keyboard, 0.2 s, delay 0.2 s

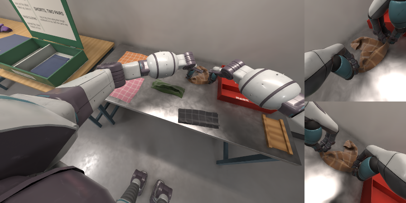R 446 615 574, 1 100 1, 30 -1 95, 0, tips 22 52 152, 32 70 155, 6 65 152. L 296 638 647, 1 100 1, -54 2 -84, 0, tips 22 -54 150, 32 -69 154, 6 -65 152. Base. Head 24 57. Camera 671, 0 84 54, 100 0 0

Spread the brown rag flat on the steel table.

R> d1 r8 w2 L> r13 w3
